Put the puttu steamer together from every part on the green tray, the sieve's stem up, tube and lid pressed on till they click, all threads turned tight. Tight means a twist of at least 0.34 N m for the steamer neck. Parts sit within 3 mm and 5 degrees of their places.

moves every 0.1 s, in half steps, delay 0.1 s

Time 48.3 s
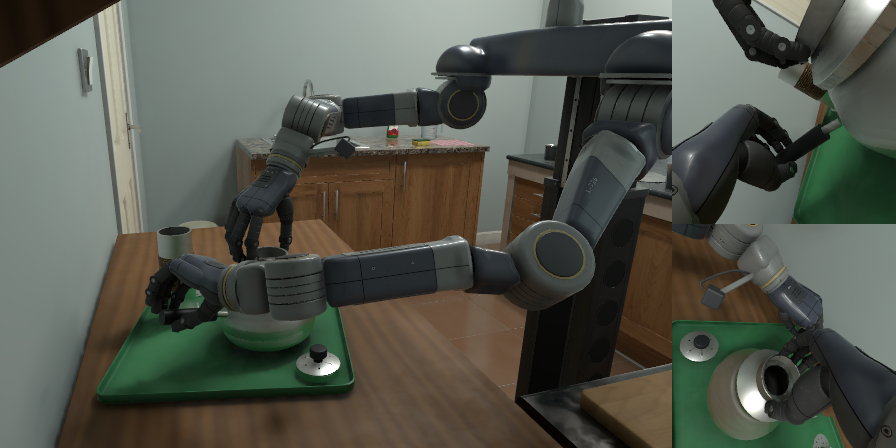C517 R477572439499600500443499418062t514509624i524586625m503585626r487578622l472580610e497525540 L448585413435575514548555432020t514472624i521437625m504436626r488444622l472441610e568557395

R503482500t499497500i500503500m500504500r500505500l500505500 L511488497t500503500i500497500m500496500r500495500l500495500
R501470501500502500500t500489499i499509500m501510500r500513500l500511499 L523476494t501509500i500490500m500491500r500486500l501489500
R494456511500510500500t501486499i498512500m501514500r500517500l500514496 L531468494t501515500i500485500m500486500r500482500l500483500
R480448523500514500500t501490500i498509500m501508500r500514500e499468507 L534462494t501512500
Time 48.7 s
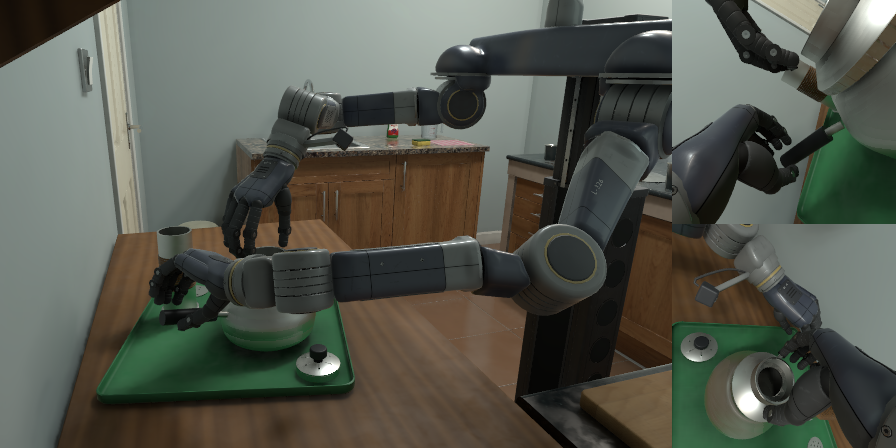C517 R476566440500600499442499418082t514498624i523595626m503596626r487592622l472592608e497522540 L451581412435575514548555432039t515480624i521427626m504426626r488429622l472428610e572558392

R458452543500518500500i499503500e502472524 L530466495i500493500r500490500l500489499
R440466561500520500500t500505501i499498500m500498500r500498500l500494502e505482535 L523476497t500502500
R430480571500520500500t500513501i499489500m500490500r500489500l500480503e507494541 L514486500
R427488571500520500500t500512500i500489500m500489500r500489500l500480503e507496535
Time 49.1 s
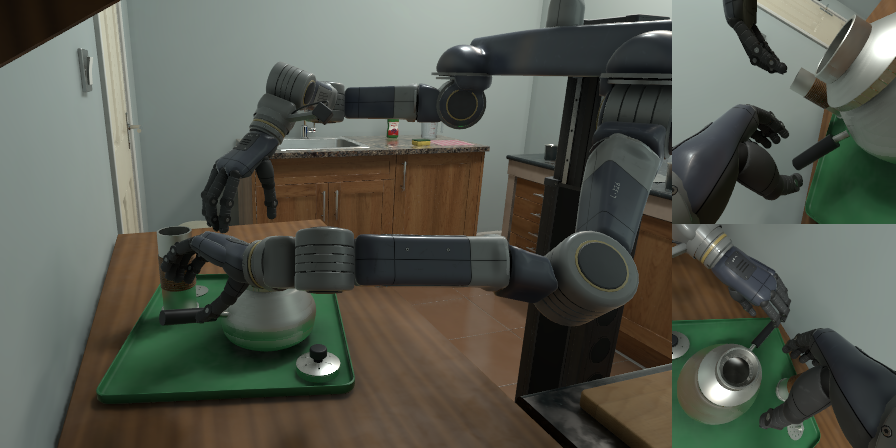C517 R466559450499600500433499426085t515497625i521597626m504597626r487596622l472593607e497518546 L456576411435575513548555432052t515487624i521420625m504420626r488420622l472418609e576559388

R429496573500520500500t500510500i500490500m500489500r500489500l500486501e507498532
R429502573500520500500t500509500i500489500m500488500r500489500
R430512569500522500500t500510500i500489500m500488500r500488500l500496500
R433526566501522501500t500509500i500489500m500488500r500488500
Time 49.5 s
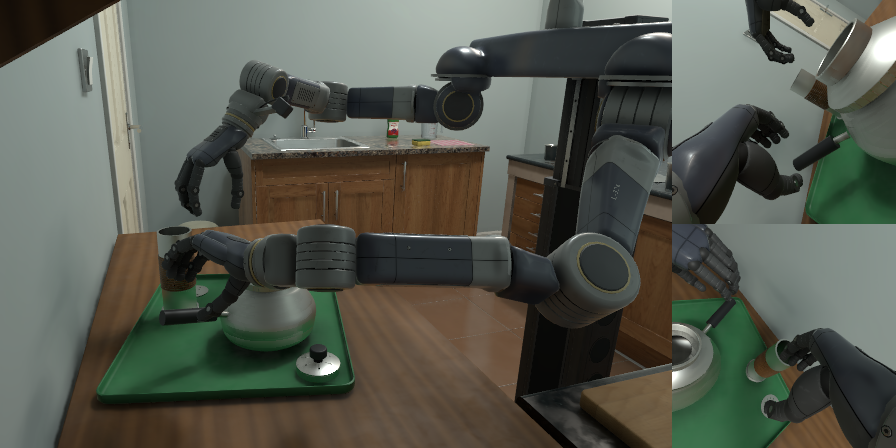C517 R447559467500600499421500439051t515513625i521579626m504579626r487578622l472574610e500519555 L456576411435575514548555432052t515487624i521420625m504419626r488420622l472418609e576559388

R440546561501520501500t500509500i500495500m500494500r500494500e506520514
R450564551500520500500t500503500i500494500m500494500r500496500e504526507
R464580537500522500500t500505500e504536501
R479592521500520500500t501504499i500497499m500498499e504542496
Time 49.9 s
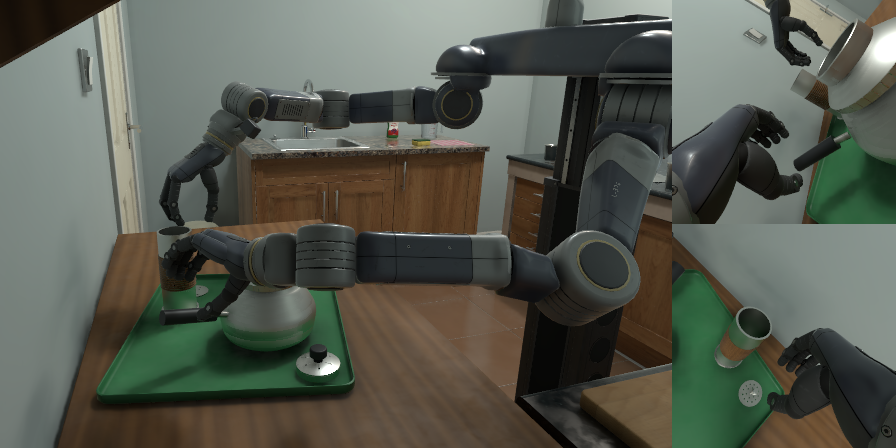C517 R436573479500600500412500453035t515520625i521571626m504571626r487571622l472572609e501525558 L456576411435575514548555431052t515487624i521420625m504419626r488420622l472418609e577558388

R492586509500518503500t501515497i500492498m500496499
R500572503500516503500t500502500i500499500m501500500
R504552499500510500500m500501501 L503498500
R503530500500506500500m500502500
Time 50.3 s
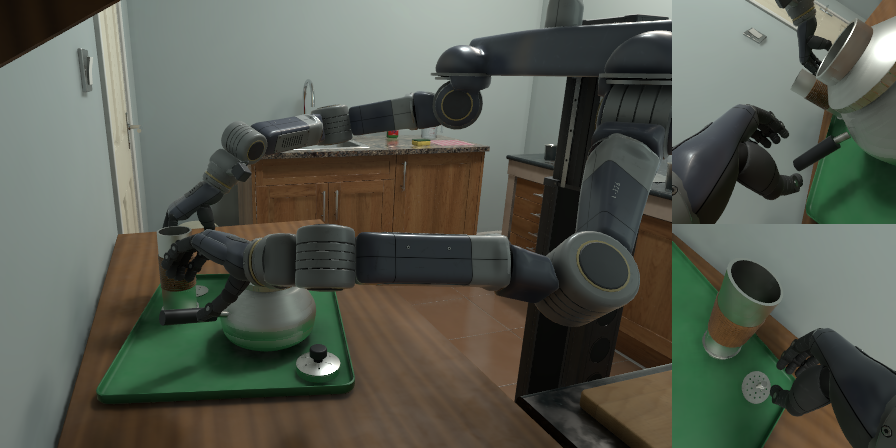C517 R434589480500600500407500463027t515526624i521568625m504569625r487571622l472572609e502533557 L456576411435575514548555432052t515487624i521420625m504419626r488420622l472418609e576559388

R503512500
Rt500499500
R503498500
hold
Rt500503500i500497500m500498500r500497500l500497500
R501512499t500506500i500495500m500496500r500494500l500495500
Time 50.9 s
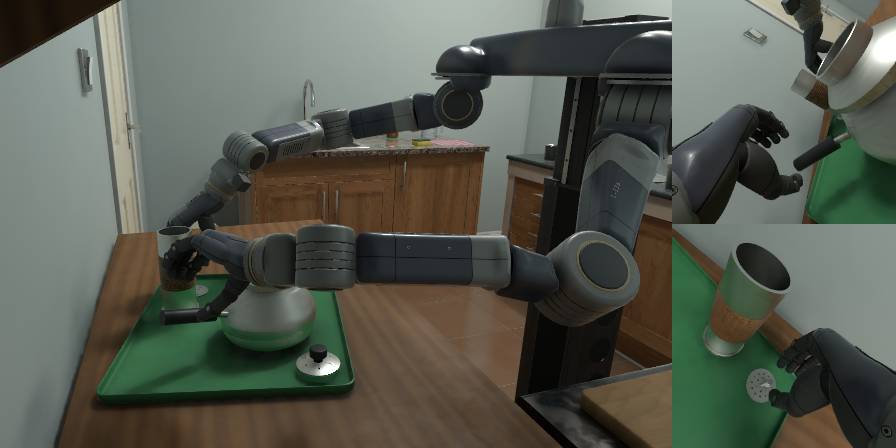C517 R434591480500600500407500464030t515524625i521569625m504570625r487571622l472572609e502534556 L456576411435575514548555432052t515487624i521420625m504419626r488420622l472418609e576558388

R500532494i500495500m500496500r500494500l500495500
R503538494t500505500i500495500m500495500r500494500l501494500e498514484
R503534497t500504500i500495500m500496500r500494500l501494500e498510487
R501520501t500505500i500494500m500495500r500494500l500494500
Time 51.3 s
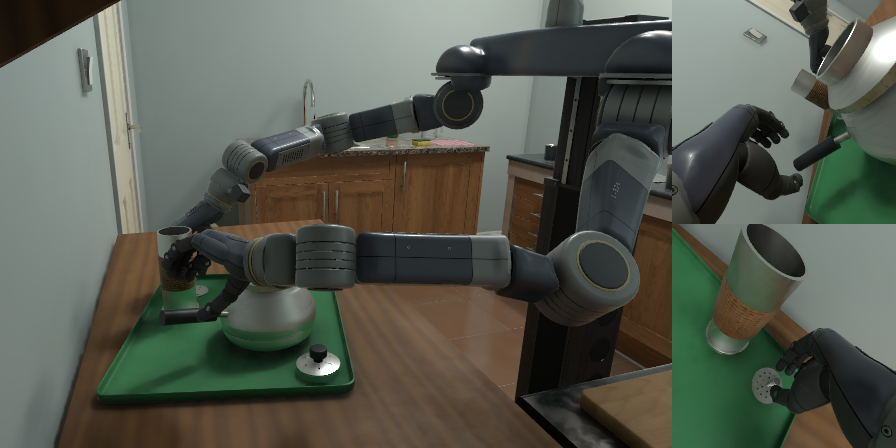C517 R434597479500600500407500464018t515531625i521563626m504565625r487563622l472565609e502536554 L456576411435575514548555431052t515487624i521420625m504419626r488420622l472418609e576558388

Rt500505500i500494500m500495500r500494499l500495500
Rt500505500i500494500m500495500r500494499l500494500
R503500500t500505500i500494500m500495500r500494500l500494500
Rt500500499i500499499m500495500r500495500l500494500
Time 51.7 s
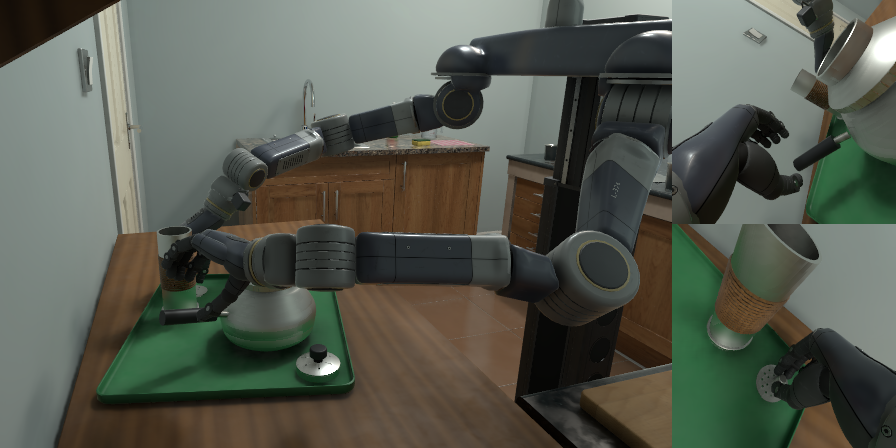C517 R434599479500600500407500464007t515535625i521557626m504559625r487556621l472559610e502537554 L456576411435575514548555432052t515487624i521420625m504419626r488420622l472418609e576558388

Rt500503499i500497499m500500499
Rt501508497i500496498m500500499
Rt501511497i499495498m500500499
Rm500498499
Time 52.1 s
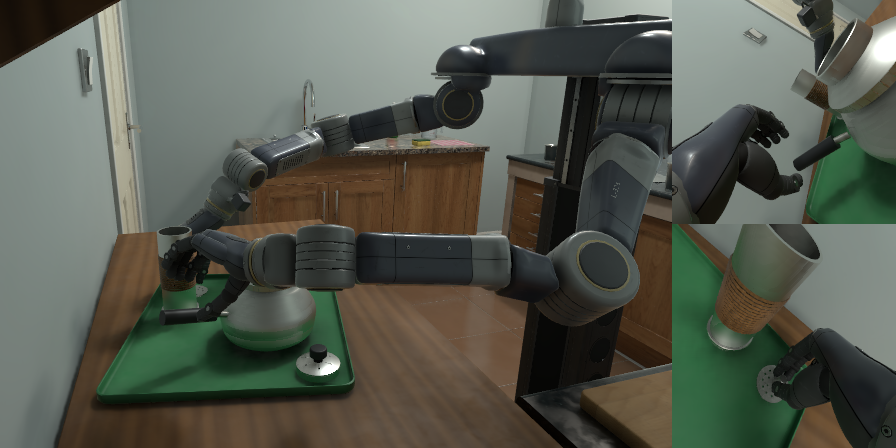C517 R434600479500600500407500464004t515537624i521554625m504558625r487551621l472553610e502537554 L456576411435575514548555432052t515487624i521420625m504419626r488420622l472418609e576558388

Rt501508498m500497499
Ri500495499
Rm501496499
R501496501
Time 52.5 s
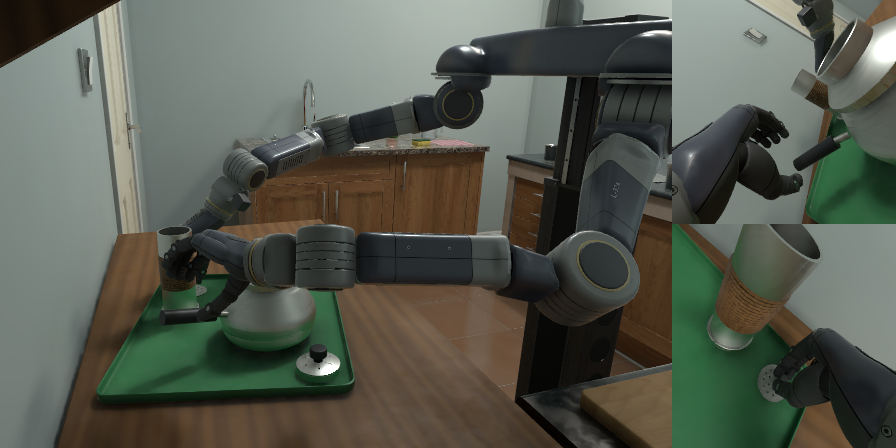C517 R434600479500600500407500464003t515538624i521554626m504559625r487551621l472553610e502537554 L456576411435575514548555432052t515487624i521420625m504419626r488420622l472418609e576558388

R503484500t500508497r500499500
R503466500t500509497m500495498l500499500
R503440500501496501500
R503416500501494501500i499495498e492458506
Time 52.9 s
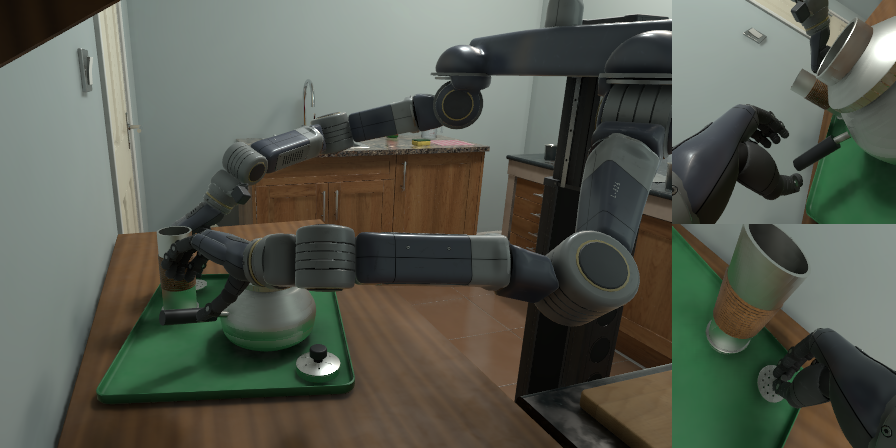C517 R434595479500600500407500464002t515538624i521553626m504559626r487550621l472552610e502536555 L456576411435575514548555432052t515487624i521420625m504419626r488420622l472418609e576558388

R507400496500494500500e490448504
R511394491500494500500t501510497m501494497e490448499
R522398480501494499500e491454492
R534404469501494499500e491454486
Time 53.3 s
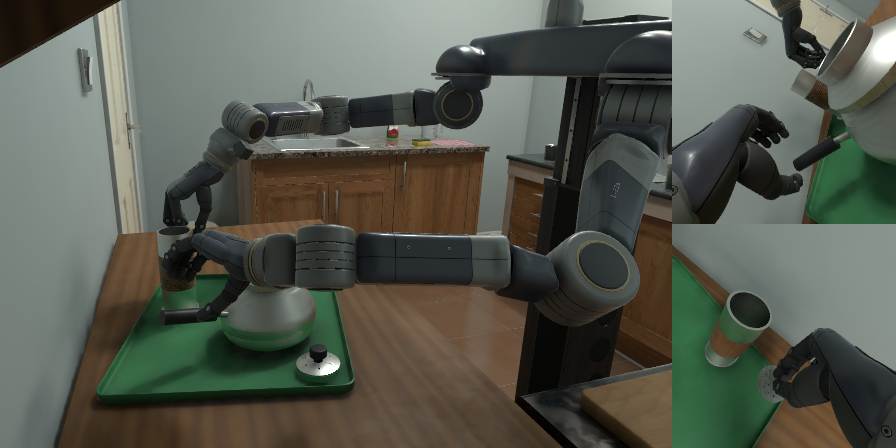C517 R436571477499600500409500459002t515538624i521553625m504559625r487550621l472552609e500523556 L456576411435575514548555431052t515487624i521420625m504419626r488420622l472418609e576558388

R548416454500492500500e490454479
R560428444500492500500
R569446439500494500500
R573462431500494500500
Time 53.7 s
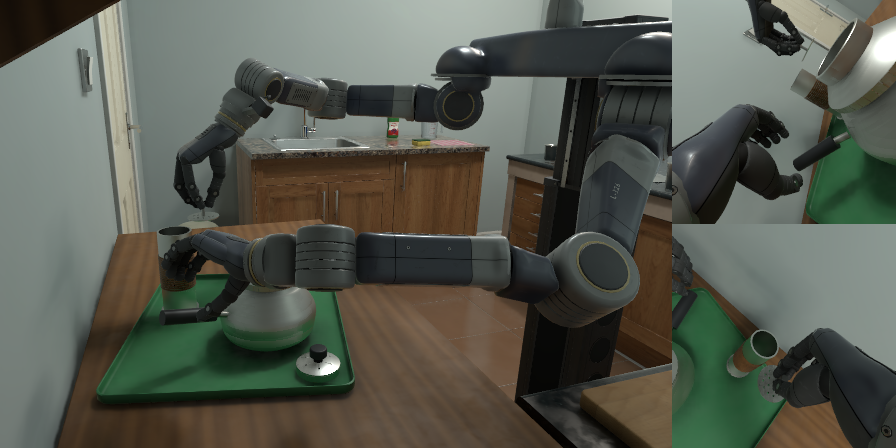C517 R448555465499600500411500454002t515538624i521553625m504559625r487550621l472552609e498515552 L456576411435575514548555432052t515487624i521420625m504419626r488420622l472418609e576559388

R576474429500494500500e490478451
R577482427500494500500e491480449
R580492427499494499500e492488445
R580500427499492499500e494494438
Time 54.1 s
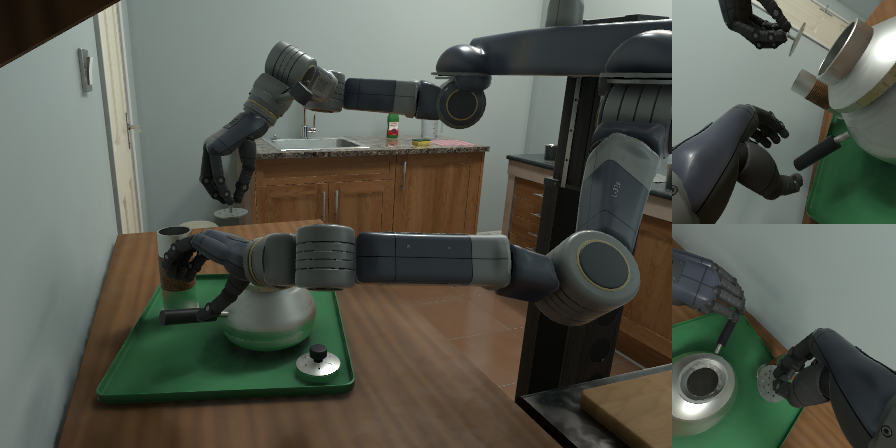C517 R463551451499600500413499451002t515538624i521553625m504559625r487550621l472552609e497511544 L456576411435575514548555431052t515487624i521420625m504419626r488420622l472418609e576558388

R569512439500494500500e497500443
R553528451500496500500
R531532471500496500500
R513524490
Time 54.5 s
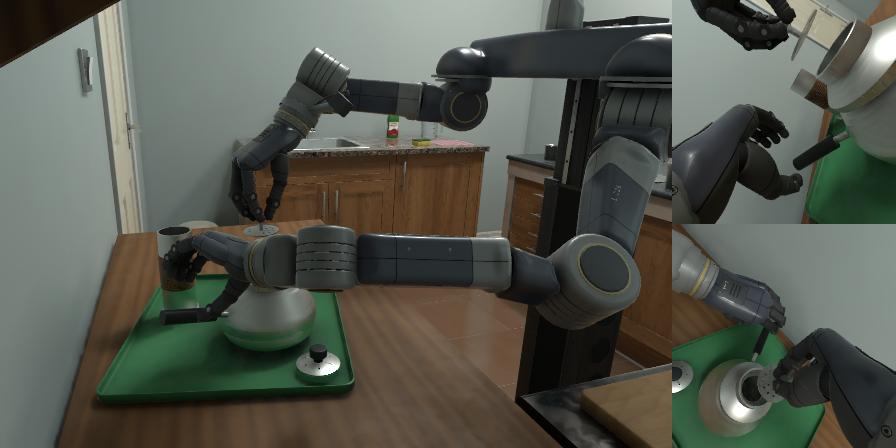C517 R477556438500600500415500447002t515538624i521553625m504559625r487550621l472552609e496512531 L456576411435575514548555432052t515487624i521420625m504419626r488420622l472418609e576559388

R504512501
R503504503
hold
hold
R506508503500500503500
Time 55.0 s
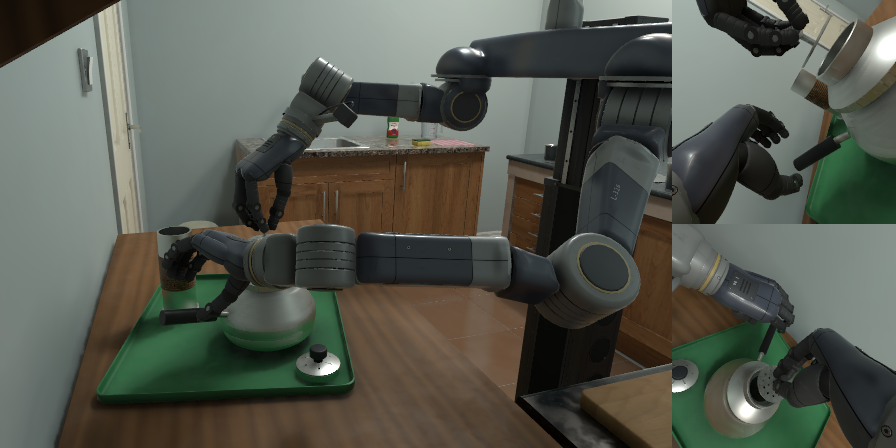C517 R477558438499600500416500446002t515538624i521553625m504559625r487550621l472552609e496513531 L456576411435575514548555432052t515487624i521420625m504419626r488420622l472418609e576559388

R509516503499500504500
R507518504497500506500
R504516504
R504516501
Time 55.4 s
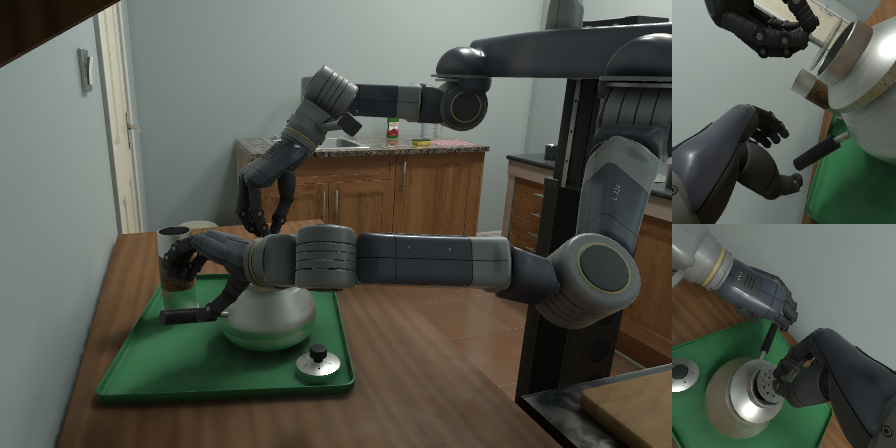C517 R478562438496600499416496446002t515538624i521553625m504559625r487550621l472552609e496515532 L456576411435575514548555432052t515487624i521420625m504419626r488420622l472418609e576559388

R503516500
R501516501e499502499
R501516501
R501514501i500496499m500493497
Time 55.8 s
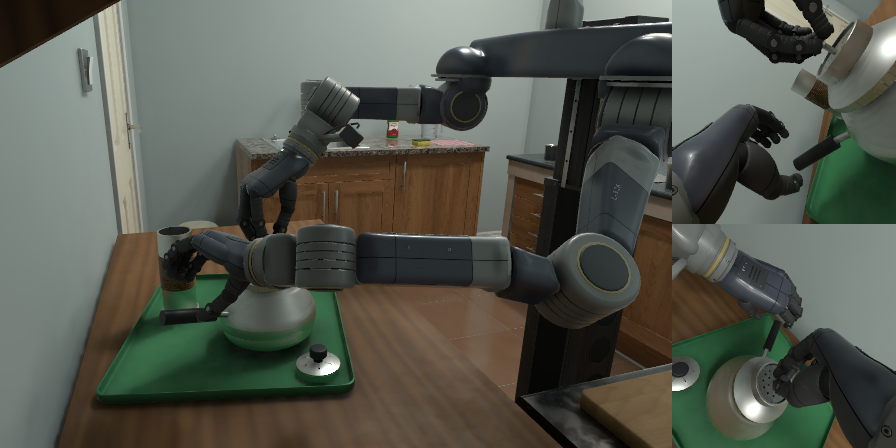C517 R478565438496600499416496446002t515538624i521553625m504559625r487550621l472552609e496516532 L456576411435575514548555432052t515487624i521420625m504419626r488420622l472418609e576558388

R501514501
R501508501
hold
hold
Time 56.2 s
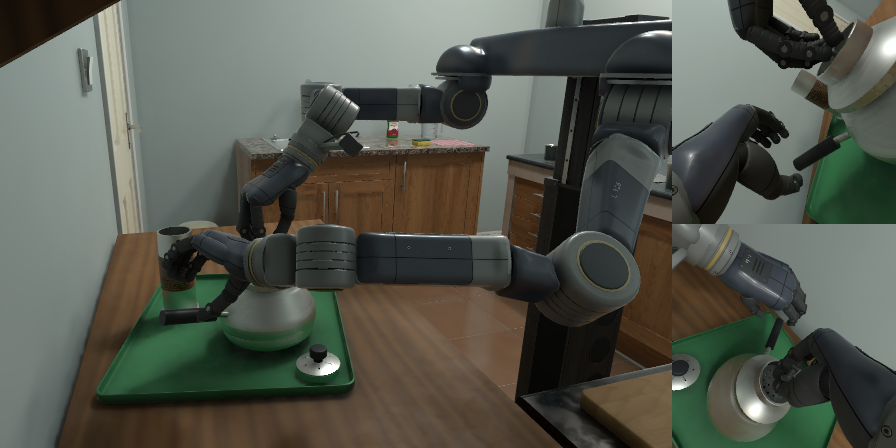C517 R478568438496600499416496446002t515539624i521553626m504558625r487550621l472552609e496518532 L456576411435575514548555432052t515487624i521420625m504419626r488420622l472418609e576558388

R501500501500498500500t501505498i500498499m500496498 L517500503501494493500t500495500i500502500m500502500r500503500l500503500
R501500501500496500500t500499500i500501500m500499500 L533500504501488484500t501484498i500508499m501505499
R503498503500496500500t500499500i500502500m500502500r500502500l500502500 L548500505501484479500t500494500i500503500m500502500e538484461
R503496503500496500500t500498500i500503500m500503500r500503500l500503500 L558500507501482476500t501484497i500509499m500506499e542472454
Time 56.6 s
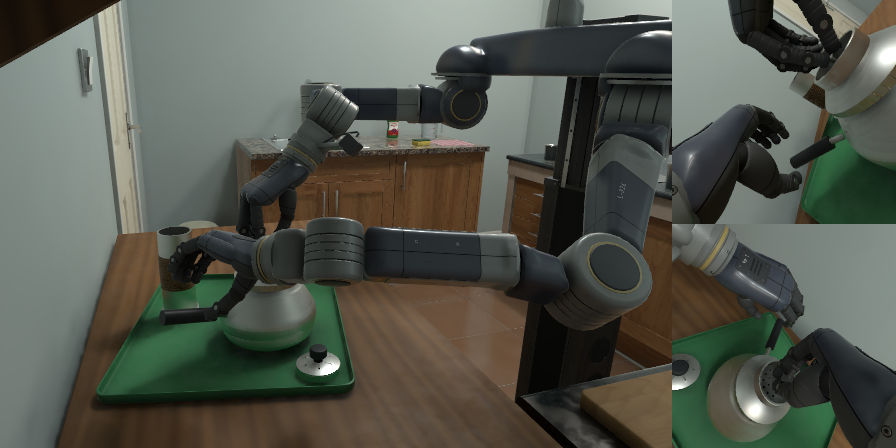C517 R478568438496600499417496445004t515537624i521553625m503559625r487550621l472552609e496518533 L461576411440579510556551435039t515478624i521425625m504423625r488422622l472420609e582557383

R503482500t500497500i500504500m500504500r500505500l500505500 L564502506503480472500t500507501i500498500m500501500e539468457
R501466501500500500500t500499500i500501500m501500500r500501500l500501500 L565502508504480470500m500499500e534466463
R490454507501502499500t500492500i500511500m500507500r500513500l500511500 L562502508503478472500
R475450512t500484500i500518500m500515500r500517500l500521500 L561504507503478472500m500499500
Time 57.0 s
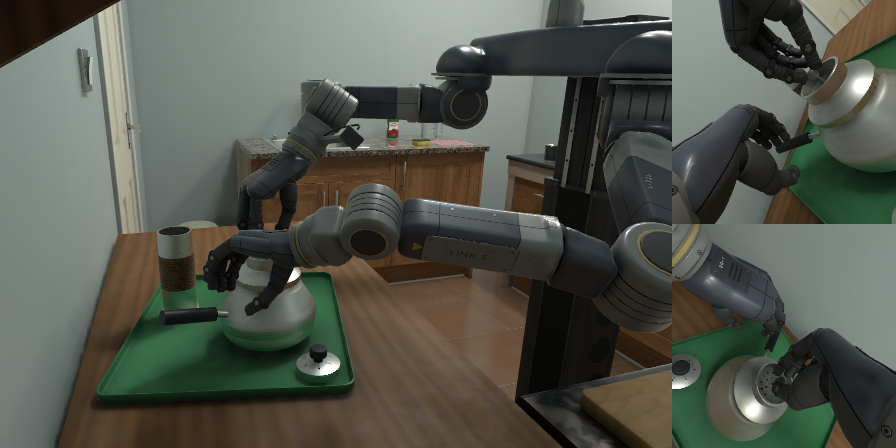C517 R478563438496600499417497444009t515535624i521557625m504562625r487554621l472556610e496515533 L475578412456590504575538446042t515481624i521424625m504424625r488422622l472420609e591550374

R448458522501504499500t500477500i500525500m500519500r500527500l499524500 L561506507504478470500
R424476532500504497500t500474500i500526500m500522500r500528500l500526498e502490521 L561510507504480470500
R410492538499504499500t500480500i499519500m500519500l501518498 L558514507503480472500
R406502539499504499500m500511500r500511500 L555522507503478472500e507486493
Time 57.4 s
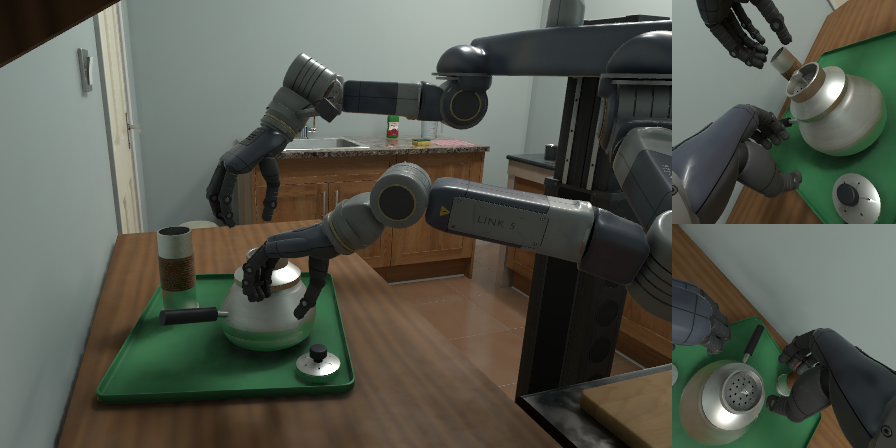C517 R464556443498600500416498446063t515508625i522587626m504586626r487587622l471587609e496513537 L489580413476597500589522459045t515483624i521423625m504423625r488422622l472420609e595547371

R406508539501504499500l501503499 L544532507503480472500e497488497
R410512538501504499500r500502500l500502499 L533540504501482473500
R421510532500504500500 L518534501503486480500
R437508525500504500500 L507524501501492487500
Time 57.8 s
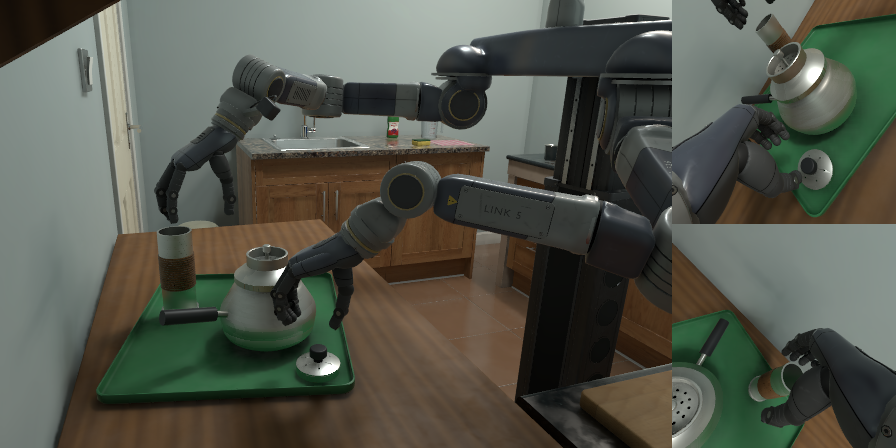C517 R444558451500600500414500449078t515500624i521593626m504593626r487593622l473592608e496515538 L498587414496600499596504473045t515483624i521423625m504423625r488422622l472420609e594546371

R458504517 L503512503500496494500
R477500512499502501500
R492498506
hold
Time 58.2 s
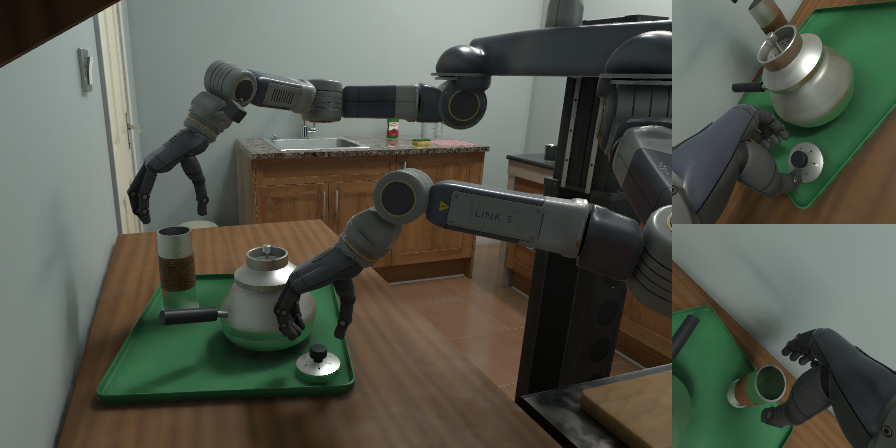C517 R435559455500600500413500450078t515500624i521593626m504593626r487594622l473592608e496517537 L498590414500600500597500476045t515483624i521423625m504423625r488422622l472420609e593546371

R503500500
hold
hold
hold
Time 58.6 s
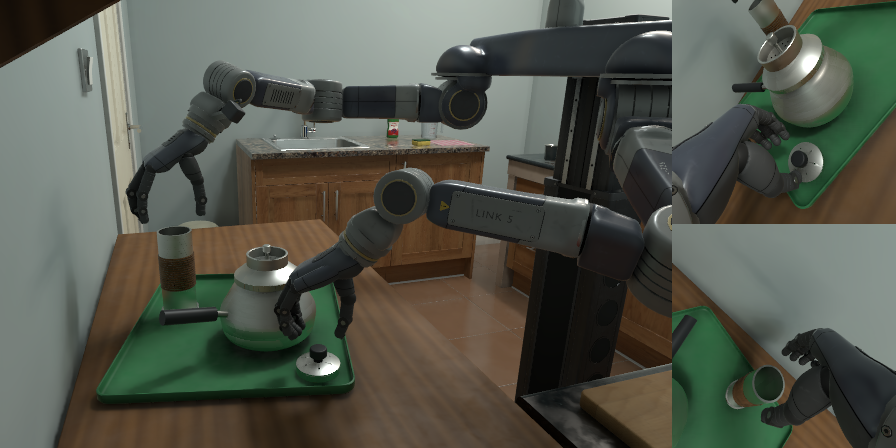C517 R435559454500600500413500450078t515500624i521593626m504593626r487594622l473592608e496517537 L498590414500600500597500476045t515483624i521423625m504423625r488422622l472420609e593546371

hold
L501500501
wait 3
R503514500 L500518503t500495500i500504500m500505500r500505500l500506500
R504530499 L500536503
R504542499e501520499 L501540501t500495500i500504500m500505500r500506500l500506500
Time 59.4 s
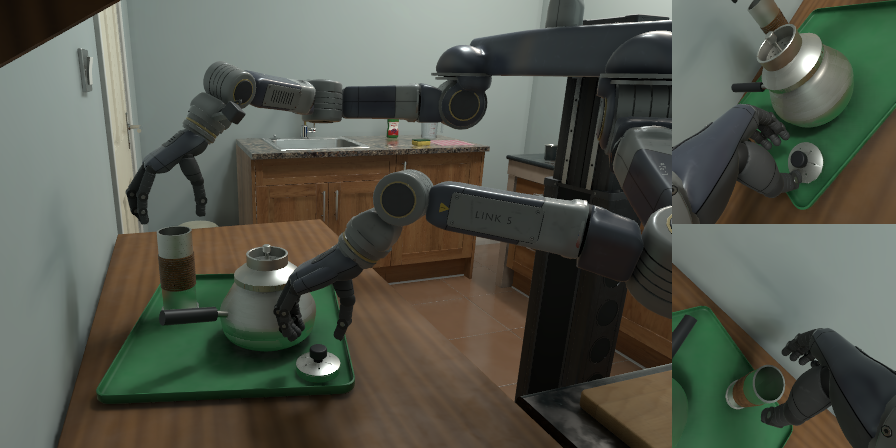C517 R435560454500600500413500450078t515500624i521593626m504593626r487594622l473592608e496517537 L498592414500600500597500476043t515482624i521424625m504424625r488424622l472422609e593547372

R503548500500500500500t500504500i500497500m500496500r500496500l500495501e501518499 L501534501t500495500i500504500m500505500r500506500l500506500
R503552503t500505500m500495500r500495500l500494501 L501520501i500504500m500505500r500506500l500506500
R503550503t500505500i500496500m500495500r500495500 Lt500496500i500504500m500505500r500506500l500505500
R501540501t500505500i500496500m500495500r500495500 Lt500496500i500504500m500505500r500506500l500505500
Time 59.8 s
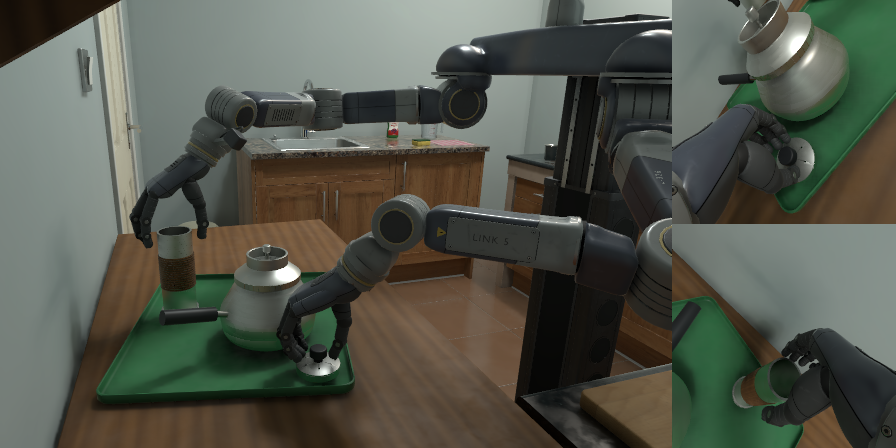C517 R435572454500600500413500450070t515504624i521590626m504589626r487590622l474584611e496523537 L498599414500600500597500476029t515476625i521431625m504432625r488433622l472431609e594551373

R501528501t500504500m500495500r500495500 Lt500495500i500504500m500505500r500506500l500505500
R503512500t500504500i500496500m500495500r500495500l499503498 Lt500495500i500504500m500505500r500506500l501505500
R504502501t500504500i500496500m500495500r500495500l499503498 Lt499498500i500504500m500505500r500506500l501505500
Rt500504500i500496500m500495500r500495500l499503498 Lt499500500i500504501m500500499r500506500l500505500
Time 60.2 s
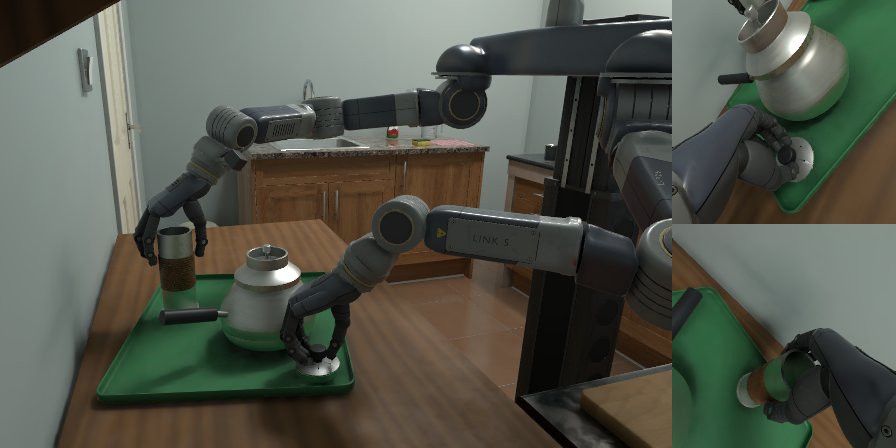C517 R435578454500600500413500450060t515509624i520585626m504583626r487584622l474583611e497526537 L498599414500600500597500476021t516472625i521435625m504437626r488440622l472438609e594551373

Rt500504500i501496500m500495500r500495500l499508498 Li500504500m500499499r500506500l500504500
R501498501t500504500i501496500m500495500r500495500 Lt500493498i500501499m500503499r500500499l500501500
Rt500499500i500495500m500500499r500495500 Lt501483496i500505498m500506499
Ri500495500r500495500 Lt502482495i500506498
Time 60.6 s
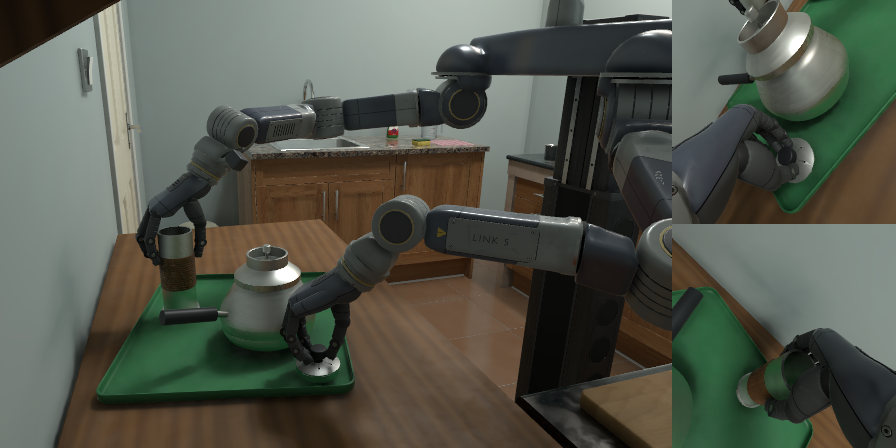C517 R435578454500600500413500450053t515512624i521581626m504579626r487577622l473589609e497526537 L498599414500600500597500476019t515472625i521437625m504438625r488445621l472442609e594551373

Rt500502500i500499500m500498500r500497500 Lt501482495i499509498m501506498
Rt501513499i500496499m500496500 Lt501482494i499510497m501507497
Rt501523497i499491499m500493499l500499500
Rt502528495i499487498m500492498
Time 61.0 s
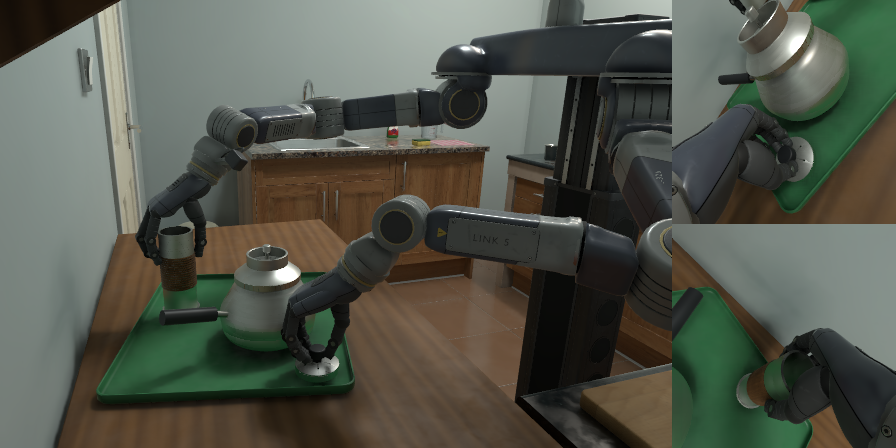C517 R435578454500600500413500450051t515513624i521579625m504579625r487574622l473590609e497526537 L498599414500600500597500476017t516470624i521437625m504437626r488443621l472441609e594551373

Rl500499500
R501496501i500484498m501489498r500499500l500498501 L501496501
R501484501 L501484501500502500500
R501466501500498500500t501526495 L503468500500506500500
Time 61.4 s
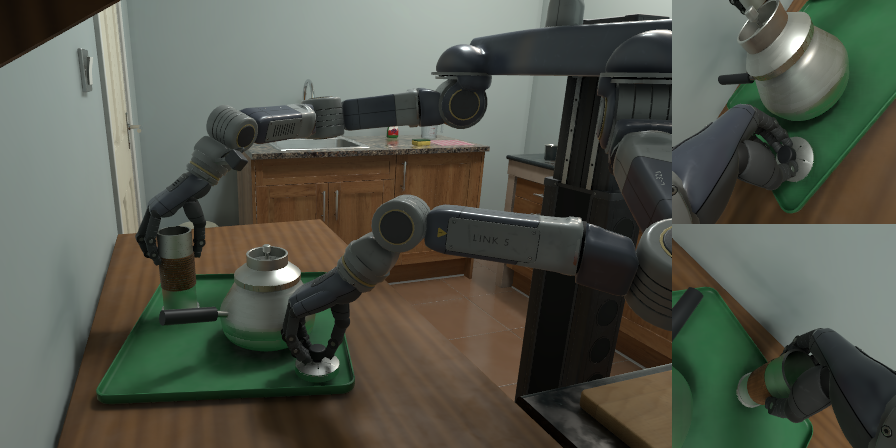C517 R435577454500600500413500450049t516514624i521579626m504579626r487573622l473588609e497525537 L498598414500600500597500476017t516470624i521437625m504437625r488443621l472441609e594550373

R503440500500496500500l500501500e497470497 L508446500500510500500e498470484
R507420499500496500500e497460497 L516428498500512500500e498460482
R518408496500494500500e497456497 L530418498500516500500e508460480
R531406491500494500500e500456497 L542414494500516500500t501480493i499511496m500509497e521462479
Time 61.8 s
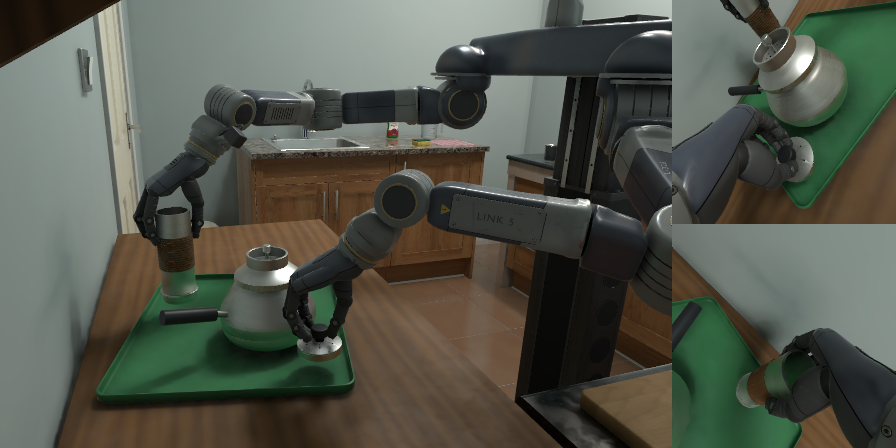C517 R436564454500600500415500448049t515514625i522579626m504579626r487573622l473588610e496517538 L500586414500600500595500468017t516470624i521437625m504437625r488443621l472441609e595543369

R545410485500494500500e501458496 L552418492500516500500t501478492i499512495e531466480
R556418480500494500500e501460493 L555424492501518499500t502475491i499513495m501510496e531470483
R566428475500494500500e503462491 L548434494501516499500t502476491e527474487
R575436472500494500500e503466489 L538448495500512500500
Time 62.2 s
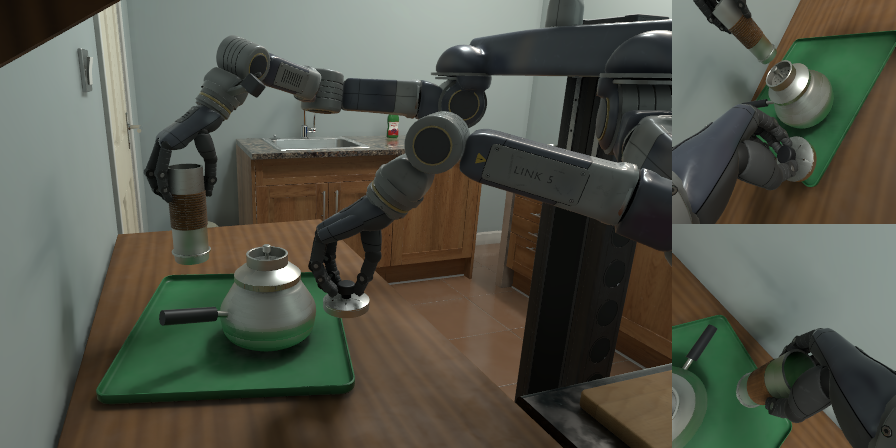C517 R446545450500600500417500444049t515514625i522579626m504579626r487573622l473588610e496508537 L511569412500600500590500456017t516469624i521437625m504437626r488443621l472441609e602536365

R579442471500494500500e504468487 L525466497
R582450471500494500500e504470484 L516480498501504499500
R585458471500494500500e504474482 L508490500
R582470471499494499500e504476479
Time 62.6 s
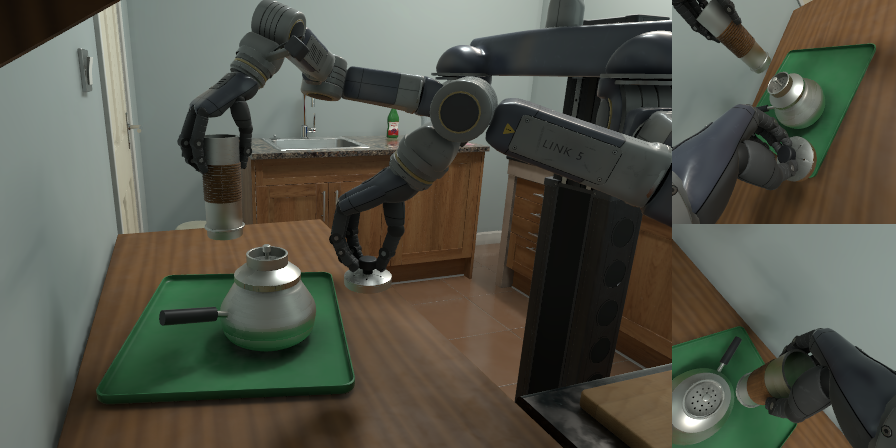C517 R463534443500600500420500440049t515514625i522579626m504579626r487573622l473588610e497501535 L516562411500600501588500452017t516469624i521437625m504437626r488443621l472441609e604534364

R568492477e501490482
R548512485500496500500
R527520493
R510518498
